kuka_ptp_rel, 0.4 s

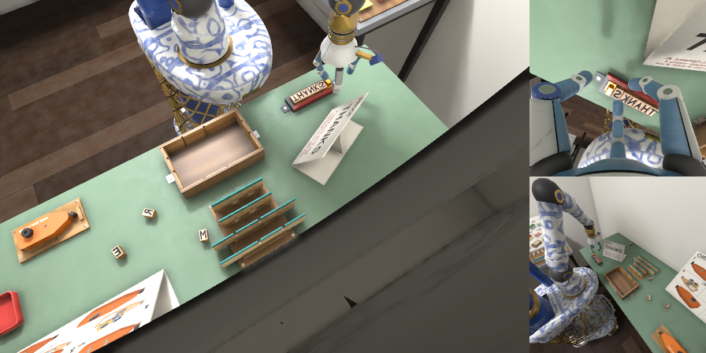R joints -14 18 20 124 -3 35 132, 371 218 77, 1 10 -100, -11 -99 -10, 51, tips 0 -49 147, 23 13 146, -22 13 147. Torso joints 467. Camera 737 -255 736, -34 21 -91, 59 81 -3

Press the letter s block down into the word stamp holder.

PTP_REL {A1 31.29, A2 -2.92, A3 17.51, A4 7.50, A5 37.12, A6 -3.73, A7 -45.85}
GRIP(51.7)
SET_middle({middle_x -1.0, middle_y -0.1, middle_z 0.1})
